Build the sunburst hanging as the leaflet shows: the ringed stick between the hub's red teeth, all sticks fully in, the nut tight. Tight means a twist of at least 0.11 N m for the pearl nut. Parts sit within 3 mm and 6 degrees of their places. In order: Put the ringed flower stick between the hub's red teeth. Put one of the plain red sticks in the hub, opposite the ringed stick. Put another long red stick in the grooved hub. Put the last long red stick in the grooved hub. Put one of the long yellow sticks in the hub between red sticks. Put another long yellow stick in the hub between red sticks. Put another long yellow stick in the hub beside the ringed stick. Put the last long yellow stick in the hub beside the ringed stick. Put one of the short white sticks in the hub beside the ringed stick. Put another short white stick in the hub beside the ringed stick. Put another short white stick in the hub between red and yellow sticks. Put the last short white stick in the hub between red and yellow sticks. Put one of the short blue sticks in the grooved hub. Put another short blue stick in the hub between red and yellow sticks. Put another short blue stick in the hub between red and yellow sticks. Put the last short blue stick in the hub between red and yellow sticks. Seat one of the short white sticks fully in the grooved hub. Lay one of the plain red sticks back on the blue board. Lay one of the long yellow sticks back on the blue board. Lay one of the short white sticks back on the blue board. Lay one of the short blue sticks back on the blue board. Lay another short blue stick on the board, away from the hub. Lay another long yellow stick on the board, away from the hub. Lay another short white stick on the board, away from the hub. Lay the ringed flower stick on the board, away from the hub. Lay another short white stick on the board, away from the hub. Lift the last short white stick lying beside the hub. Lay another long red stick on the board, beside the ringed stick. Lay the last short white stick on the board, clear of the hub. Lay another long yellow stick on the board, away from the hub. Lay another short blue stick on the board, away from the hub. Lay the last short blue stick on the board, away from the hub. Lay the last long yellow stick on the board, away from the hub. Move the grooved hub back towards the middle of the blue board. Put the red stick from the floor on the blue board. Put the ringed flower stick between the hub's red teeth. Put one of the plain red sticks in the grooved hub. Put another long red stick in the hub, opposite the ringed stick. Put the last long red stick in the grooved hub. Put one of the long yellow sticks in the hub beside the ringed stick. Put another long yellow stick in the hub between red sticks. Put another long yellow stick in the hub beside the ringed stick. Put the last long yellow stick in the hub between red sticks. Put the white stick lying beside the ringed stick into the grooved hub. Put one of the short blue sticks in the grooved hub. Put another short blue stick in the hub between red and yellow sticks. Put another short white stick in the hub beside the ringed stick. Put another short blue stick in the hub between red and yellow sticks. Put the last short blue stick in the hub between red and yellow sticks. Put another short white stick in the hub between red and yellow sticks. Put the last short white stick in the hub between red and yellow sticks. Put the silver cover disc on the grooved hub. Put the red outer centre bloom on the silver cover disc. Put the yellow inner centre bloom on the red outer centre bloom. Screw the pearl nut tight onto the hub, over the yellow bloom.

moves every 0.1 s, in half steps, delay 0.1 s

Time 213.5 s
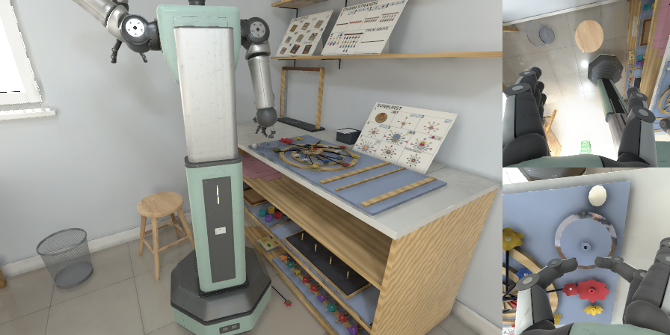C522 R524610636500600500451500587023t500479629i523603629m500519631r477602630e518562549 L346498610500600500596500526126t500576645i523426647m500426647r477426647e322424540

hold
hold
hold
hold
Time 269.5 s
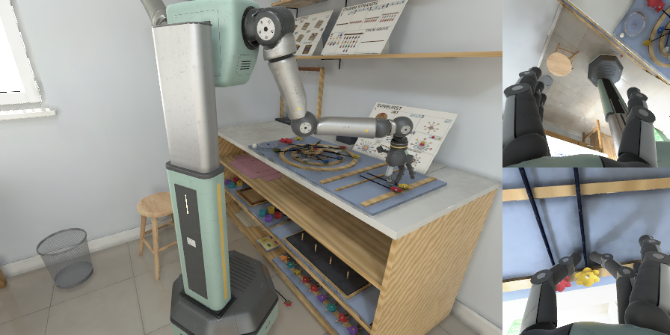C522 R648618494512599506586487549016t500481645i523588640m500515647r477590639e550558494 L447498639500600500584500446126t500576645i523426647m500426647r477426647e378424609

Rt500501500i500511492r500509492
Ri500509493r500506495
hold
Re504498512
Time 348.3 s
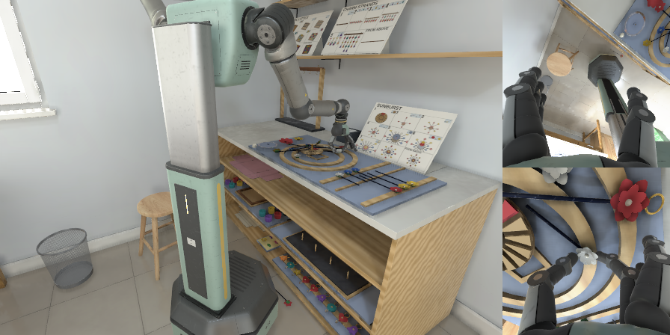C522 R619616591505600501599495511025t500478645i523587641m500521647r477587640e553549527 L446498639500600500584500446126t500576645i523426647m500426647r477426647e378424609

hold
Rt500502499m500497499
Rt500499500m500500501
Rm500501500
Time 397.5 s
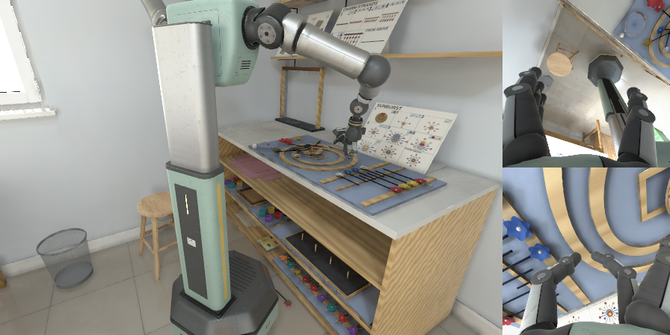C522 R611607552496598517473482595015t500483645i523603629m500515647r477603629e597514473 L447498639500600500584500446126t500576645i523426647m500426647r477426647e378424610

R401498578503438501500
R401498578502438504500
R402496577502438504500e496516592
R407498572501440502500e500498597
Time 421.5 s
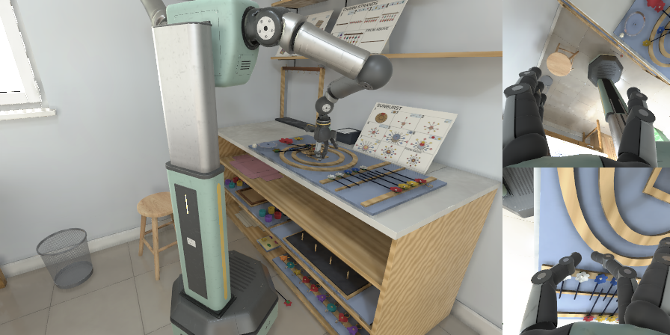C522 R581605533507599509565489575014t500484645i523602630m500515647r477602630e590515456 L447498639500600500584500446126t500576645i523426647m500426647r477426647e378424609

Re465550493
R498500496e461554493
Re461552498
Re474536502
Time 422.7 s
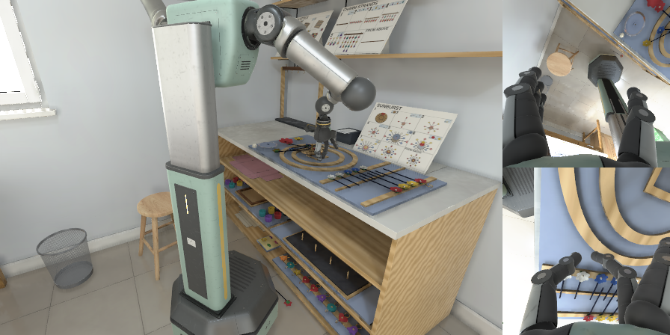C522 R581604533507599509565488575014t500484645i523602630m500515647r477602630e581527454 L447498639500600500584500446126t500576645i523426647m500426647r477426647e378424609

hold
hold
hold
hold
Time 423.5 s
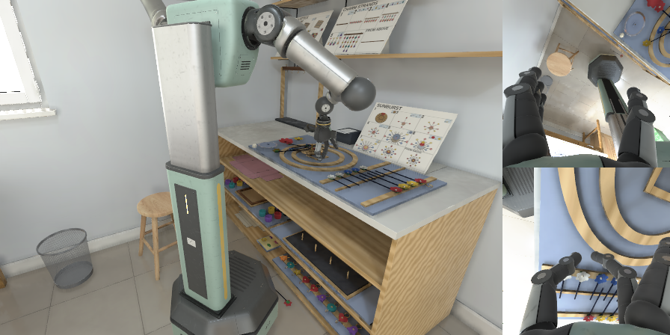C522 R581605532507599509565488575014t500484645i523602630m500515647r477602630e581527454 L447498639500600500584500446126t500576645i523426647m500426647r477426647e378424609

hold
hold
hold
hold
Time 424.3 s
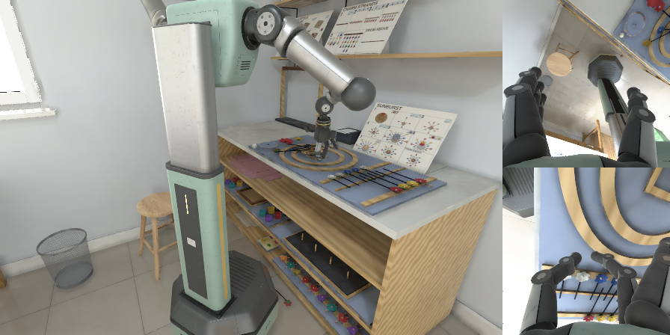C522 R581605532507599509565488575014t500484645i523602630m500515647r477602630e581527454 L447498639500600500584500446126t500576645i523426647m500426647r477426647e378424609

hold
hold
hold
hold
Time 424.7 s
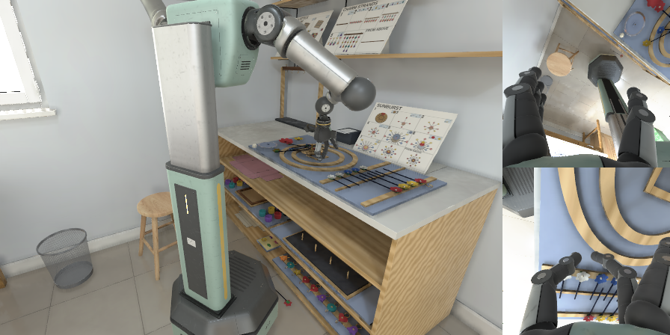C522 R581605532507599509565488575014t500484645i523602630m500515647r477602630e581527454 L447498639500600500584500446126t500576645i523426647m500426647r477426647e378424609

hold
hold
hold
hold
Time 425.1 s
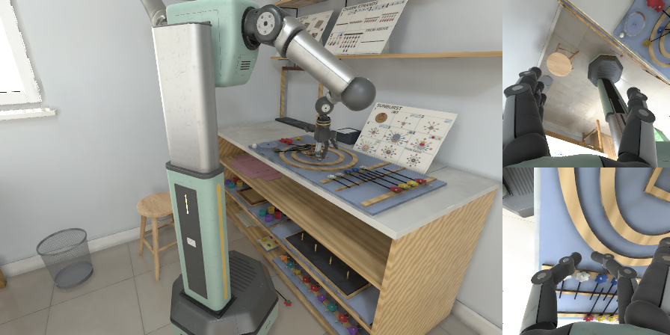C522 R581605532507599509565488575014t500484645i523602630m500515647r477602630e581527454 L447498639500600500584500446126t500576645i523426647m500426647r477426647e378424609

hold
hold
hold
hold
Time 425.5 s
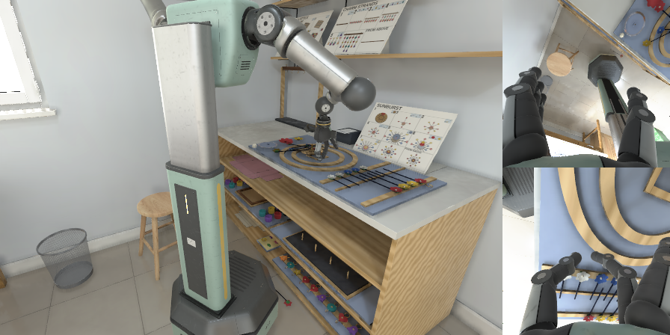C522 R581605532507599509565488575014t500484645i523602630m500515647r477602630e581527454 L447498639500600500584500446126t500576645i523426647m500426647r477426647e378424609

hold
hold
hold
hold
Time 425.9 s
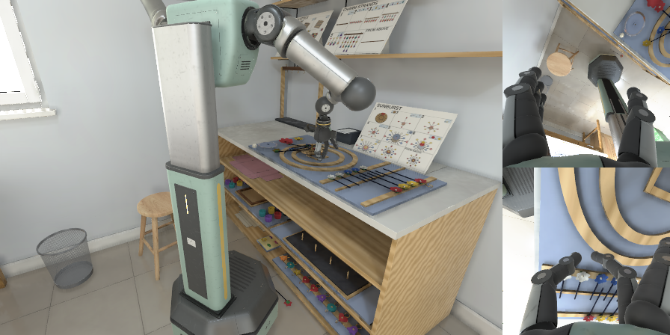C522 R581605532507599509565488575014t500484645i523602630m500515647r477602630e581527454 L447498639500600500584500446126t500576645i523426647m500426647r477426647e378424609

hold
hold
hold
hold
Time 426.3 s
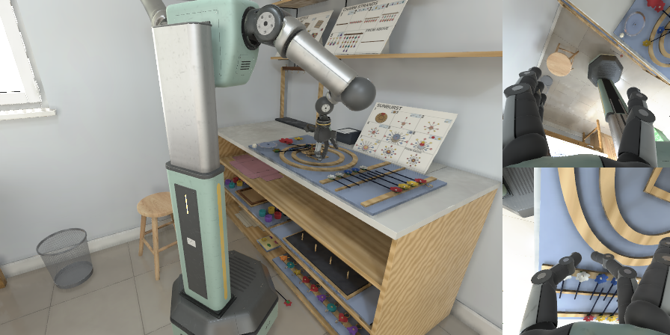C522 R581605532507599509565488575014t500484645i523602630m500515647r477602630e581527454 L447498639500600500584500446126t500576645i523426647m500426647r477426647e378424609

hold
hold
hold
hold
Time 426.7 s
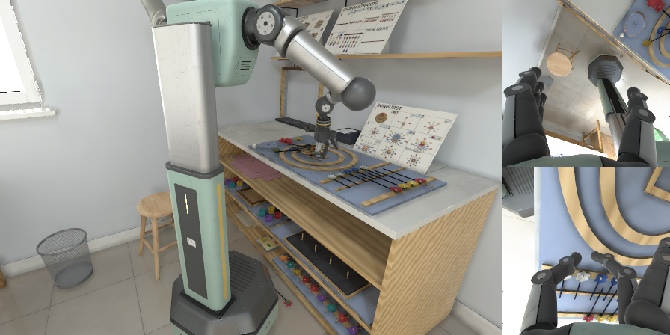C522 R581605532507599509565488575014t500484645i523602630m500515647r477602630e581527454 L447498639500600500584500446126t500576645i523426647m500426647r477426647e378424609

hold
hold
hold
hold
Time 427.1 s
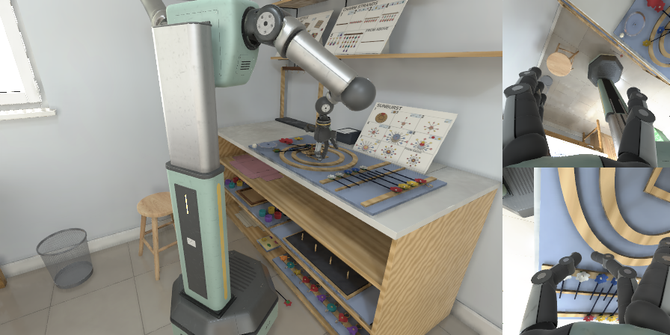C522 R581605532507599509565488575014t500484645i523602630m500515647r477602630e581527454 L447498639500600500584500446126t500576645i523426647m500426647r477426647e378424609

R500496500
R503490510t500496500m500504500e512494519
R509484522t500492500m500508500e528482533
R519482542498502501500t500489500m500511500e543476552
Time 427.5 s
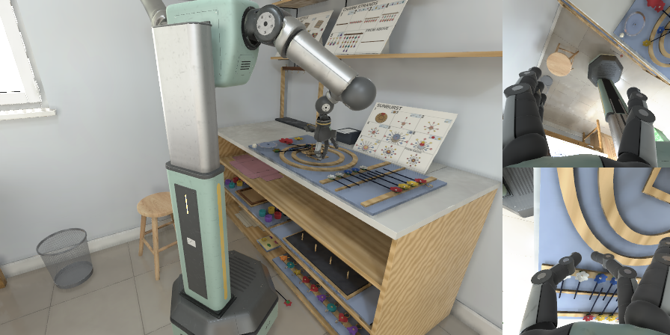C522 R582603535507599509565488575019t500481645i523602630m500518647r477602630e584525457 L447498639500600501584500446126t500576645i523426647m500426647r477426647e378424610

R529484561t500488500m500512500e549476574
R538488579498502501500t500490500m500510500e543482588
R542494591498504501500t500493500e533490595
R545498601e524492604
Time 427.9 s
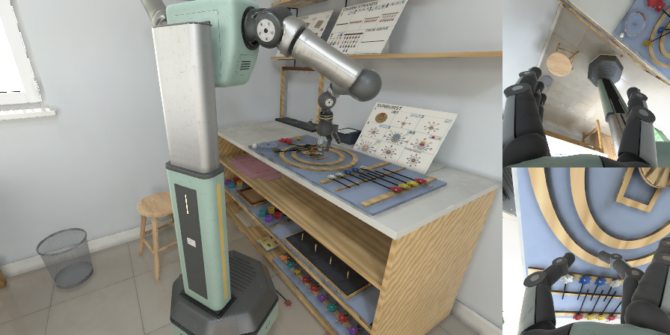C522 R590601552507600507567490574042t500469645i523602630m500530647r477602630e593521475 L447498639500600501584500446126t500576645i523426647m500426647r477426647e378424610

R548498606500504500500e521486611
R548498608500504500500e518472614
R550498611500504500500e515460621
R552498610500502500500e506454625
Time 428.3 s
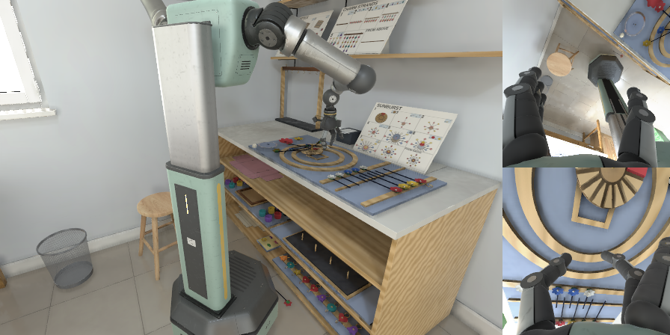C522 R601601575506600506569492572045t500468645i523602630m500531647r477602630e597515500 L447498639500600501584500446126t500576645i523426647m500426647r477426647e378424609

R551496609500502500500e491456628
R550496602500504500500e474468625
R544500594500504500500e459474627
R537502580e450476618
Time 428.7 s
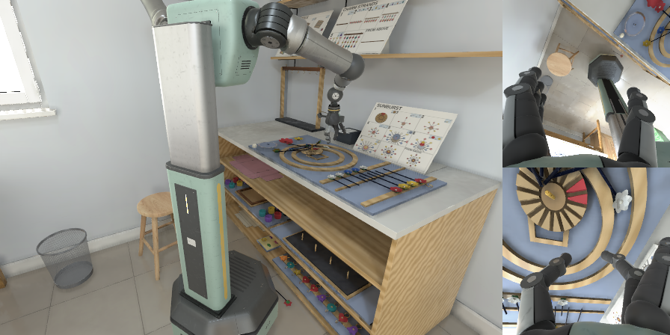C522 R612601598505600504571494570046t500468645i523602630m500531647r477602630e592507528 L447498639500600500584500446126t500576645i523426647m500426647r477426647e378424609

R530502563502502499500e443480608
R522504543500502500500
R513502525
R506498512501502497500
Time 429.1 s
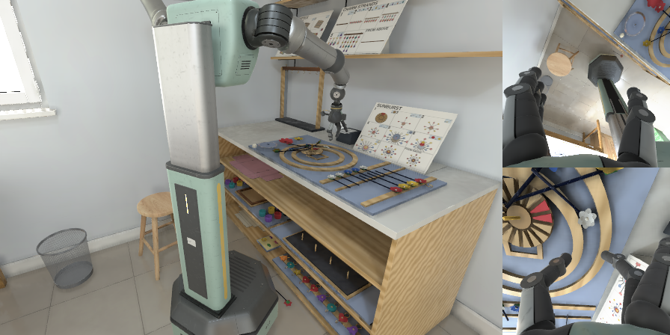C522 R618602610504600504571494570046t500468645i523602630m500531647r477602630e579504548 L447498639500600500584500446126t500576645i523426647m500426647r477426647e378424609

hold
hold
hold
hold
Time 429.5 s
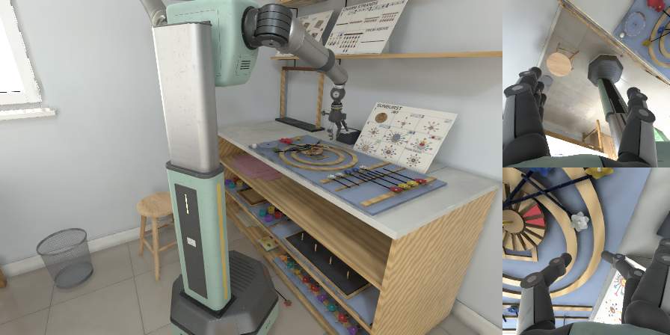C522 R619602611505600504572493569046t500468645i523602630m500531647r477602630e577503550 L446498639500600500584500446126t500576645i523426647m500426647r477426647e378424609

hold
hold
hold
hold
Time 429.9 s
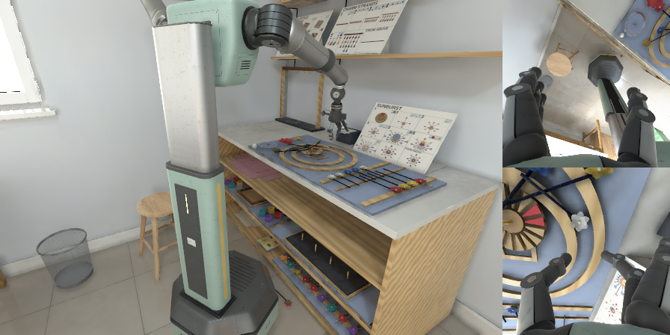C522 R618602611505600504572493569046t500468645i523602630m500531647r477602630e578503550 L447498639500600500584500446126t500576645i523426647m500426647r477426647e378424609

hold
hold
Re491510505
Re494514501
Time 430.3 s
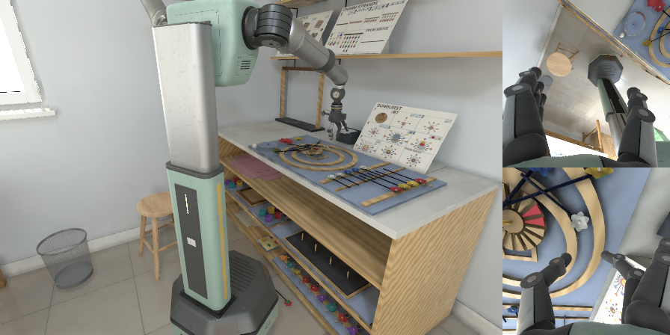C522 R619602611506600505572493569046t500468645i523602630m500531647r477602630e577504550 L447498639500600500584500446126t500576645i523426647m500426647r477426647e378424609

Re499514494
Re503512492
Re503514489
Re503518487
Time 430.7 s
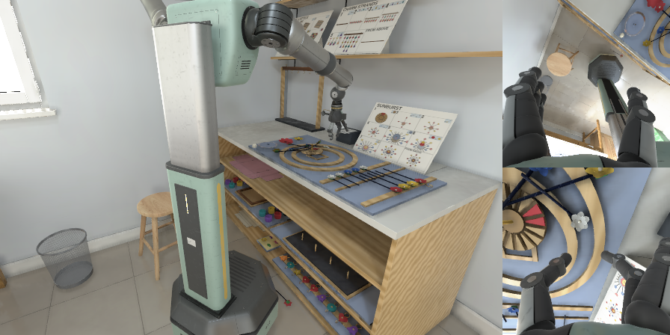C522 R618602611505600504572493569046t500468645i523602630m500531647r477602630e579508547 L447498639500600500584500446126t500576645i523426647m500426647r477426647e378424609

Re501518488
Re499520489
Re496524488
Re495526489
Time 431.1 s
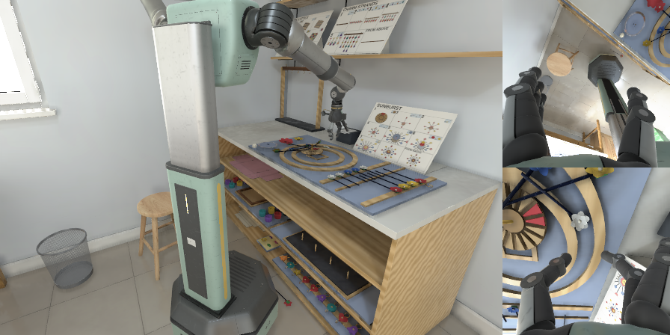C522 R618602611505600504572493569046t500468645i523602630m500531647r477602630e579513543 L447498639500600500584500446126t500576645i523426647m500426647r477426647e378424609

Re493526490
Re490528489
Re486530491
Re485532492
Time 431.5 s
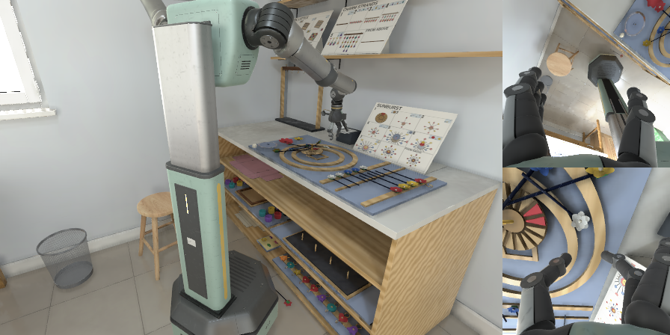C522 R618602611505600505572493569046t500468645i523602630m500531647r477602630e578520539 L447498639500600500584500446126t500576645i523426647m500426647r477426647e378424609

Re482532491
R498498496e478532493
Re480526497
R498500496500500500500
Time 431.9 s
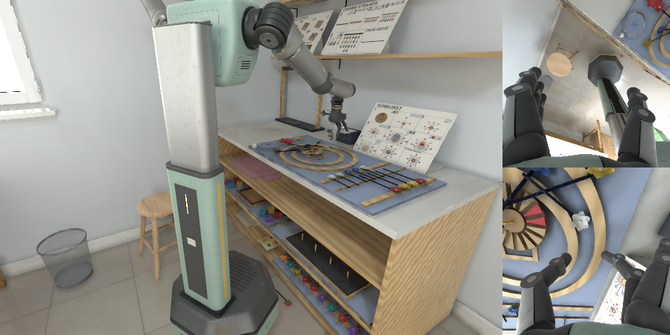C522 R618602611505600505572493570046t500468645i523602630m500531647r477602630e573527537 L447498639500600500584500446126t500576645i523426647m500426647r477426647e378424609

hold
hold
hold
hold
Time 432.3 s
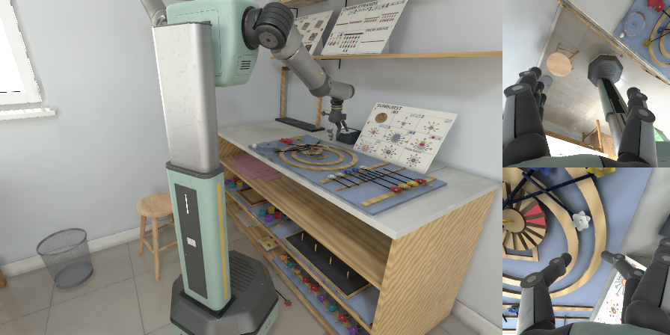C522 R618602611505600504572493569046t500468645i523602630m500531647r477602630e573527537 L447498639500600500584500446126t500576645i523426647m500426647r477426647e378424609

hold
hold
hold
hold
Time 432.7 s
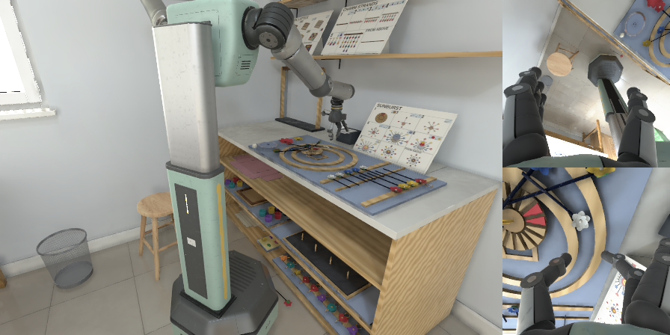C522 R618602611505600504572493569046t500468645i523602630m500531647r477602630e573527537 L447498639500600500584500446126t500576645i523426647m500426647r477426647e378424609

hold
hold
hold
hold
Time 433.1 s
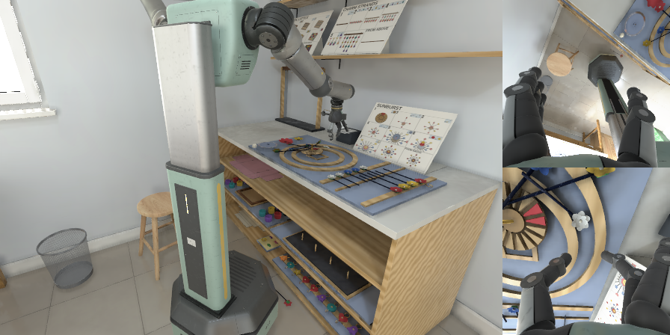C522 R618602611505600504572493569046t500468645i523602630m500531647r477602630e573527537 L447498639500600500584500446126t500576645i523426647m500426647r477426647e378424609

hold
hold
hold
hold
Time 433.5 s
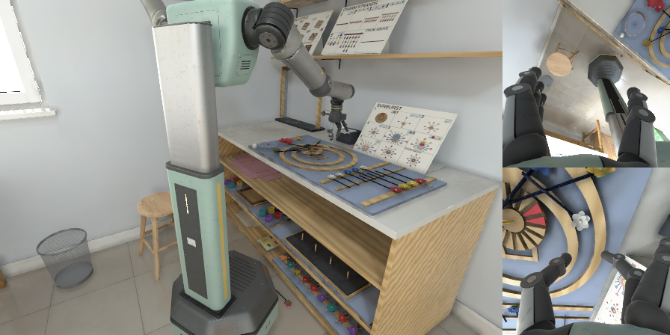C522 R618602611505600504572493569046t500468645i523602630m500531647r477602630e573527537 L447498639500600500584500446126t500576645i523426647m500426647r477426647e378424609

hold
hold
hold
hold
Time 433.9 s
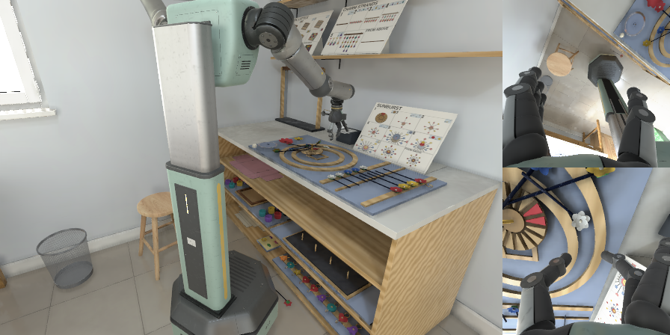C522 R618602611505600504572493569046t500468645i523602630m500531647r477602630e573527537 L447498639500600500584500446126t500576645i523426647m500426647r477426647e378424609

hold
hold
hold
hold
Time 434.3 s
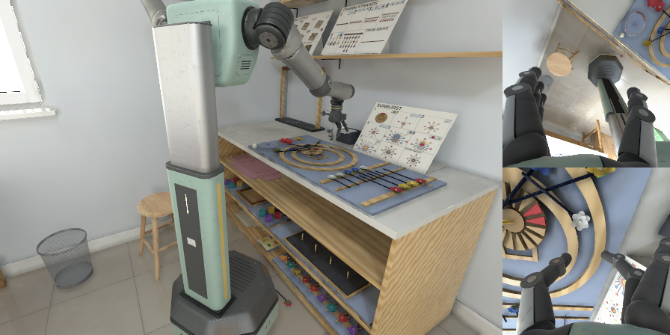C522 R618602611505600504572493569046t500468645i523602630m500531647r477602630e573527537 L447498639500600500584500446126t500576645i523426647m500426647r477426647e378424609

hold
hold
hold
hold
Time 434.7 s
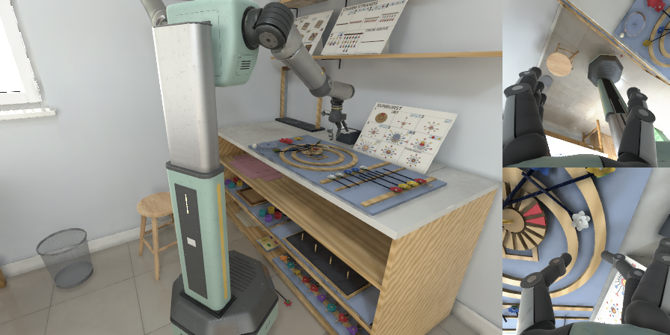C522 R618602611505600504572493569046t500468645i523602630m500531647r477602630e573527537 L447498639500600500584500446126t500576645i523426647m500426647r477426647e378424609

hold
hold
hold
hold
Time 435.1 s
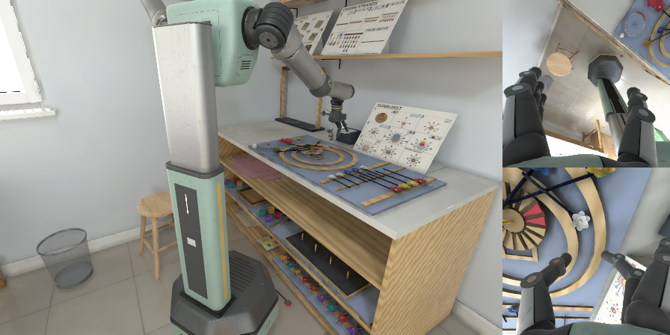C522 R618602611505600504572493569046t500468645i523602630m500531647r477602630e573527537 L447498639500600500584500446126t500576645i523426647m500426647r477426647e378424609

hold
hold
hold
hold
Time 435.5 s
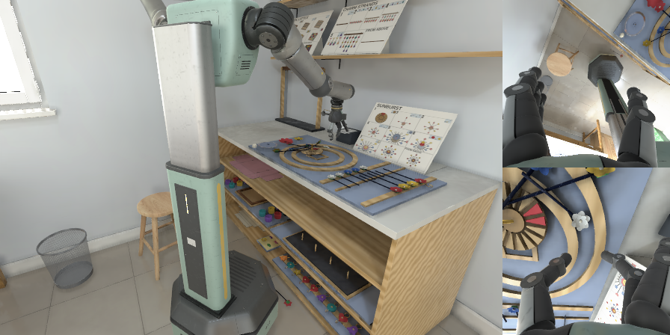C522 R618602611505600504572493569046t500468645i523602630m500531647r477602630e573527537 L447498639500600500584500446126t500576645i523426647m500426647r477426647e378424609

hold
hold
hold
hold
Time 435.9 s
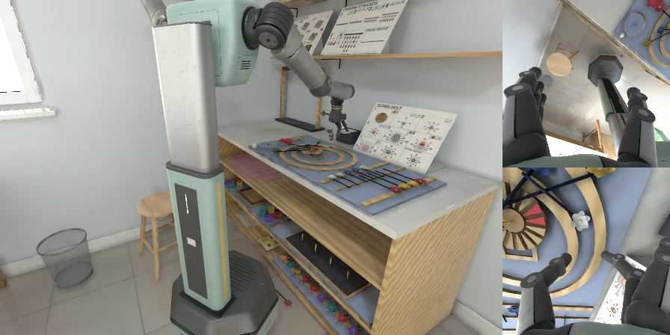C522 R618602611505600504572493569046t500468645i523602630m500531647r477602630e573527537 L447498639500600500584500446126t500576645i523426647m500426647r477426647e378424609

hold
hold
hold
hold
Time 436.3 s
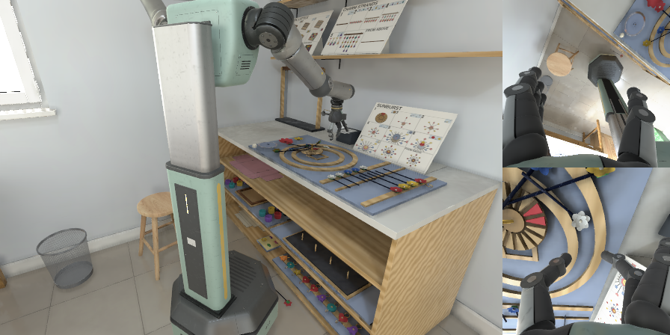C522 R618602611505600504572493569046t500468645i523602630m500531647r477602630e573527537 L447498639500600500584500446126t500576645i523426647m500426647r477426647e378424609

Re494506501
Re484516499
Re479522499
Re477524498
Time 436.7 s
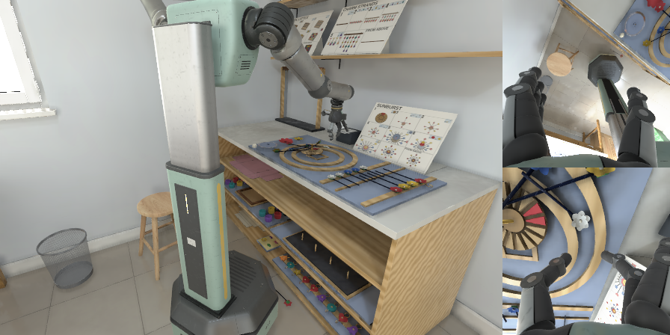C522 R618602611505600505572493569046t500468645i523602630m500531647r477602630e570531537 L447498639500600500584500446126t500576645i523426647m500426647r477426647e378424609

Re479520499
R498498496
hold
hold
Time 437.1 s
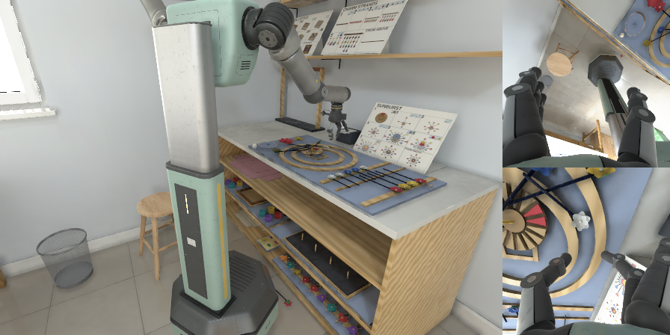C522 R618602611505600505572493570046t500468645i523602630m500531647r477602630e567534536 L446498639500600500584500446126t500576645i523426647m500426647r477426647e378424609

hold
hold
R499498498500502500500
R497498499500512500500t500499500m500501500
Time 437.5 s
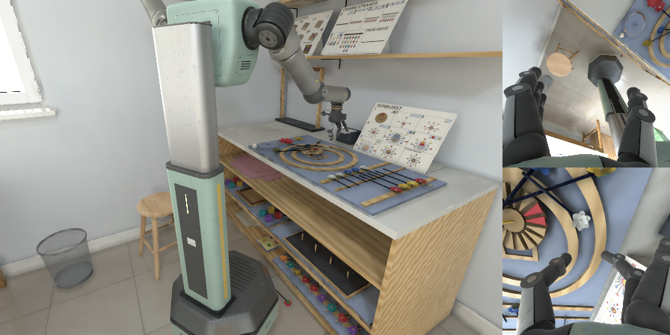C522 R618602611505600504572493569046t500468645i523602630m500531647r477602630e567534536 L447498639500600500584500446126t500576645i523426647m500426647r477426647e378424609

R493496504500526500500
R488498506498550501500
R485498510498570501500t500499500
R482498514498580501500
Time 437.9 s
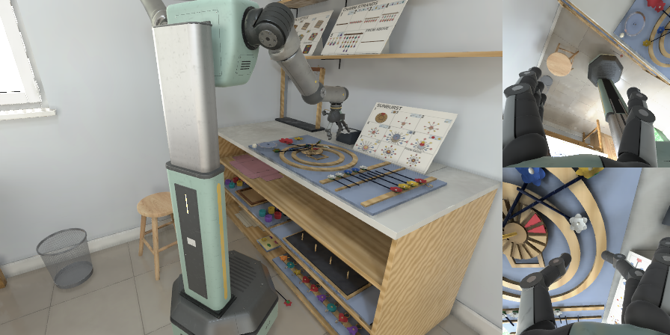C522 R616602612505600502592495540047t500467645i523602630m500532647r477602630e564535538 L447498639500600500584500446126t500576645i523426647m500426647r477426647e378424609

R483500515500586500500
R481512516501588502500
R484524513501586502500
R484534513500580500500
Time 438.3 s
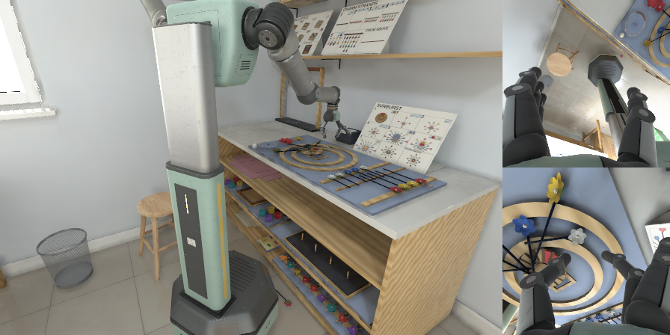C522 R613604616503600499598496483047t500467645i523602630m500532647r477602630e560534542 L446498639500600500584500446126t500576645i523426647m500426647r477426647e378424609

R485542510500570500500
R489534505500546500500
R494522501500526500500
R497510499502512499500
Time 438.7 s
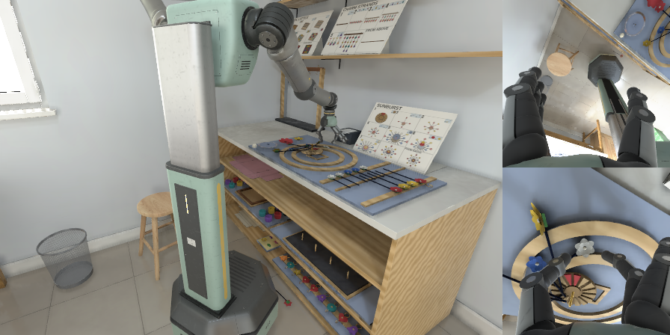C522 R611612618502600498581497442047t500467645i523602630m500532647r477602630e559530547 L446498639500600500584500446126t500576645i523426647m500426647r477426647e378424609

hold
hold
hold
hold
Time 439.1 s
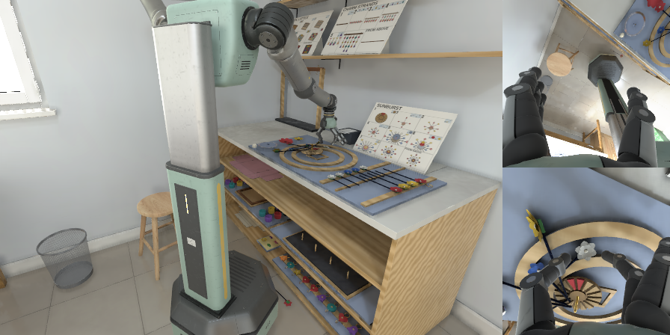C522 R611613618502600498579497439047t500467645i523602630m500532647r477602630e559530547 L446498639500600500584500446126t500576645i523426647m500426647r477426647e378424609

hold
R499498494
hold
R498496492
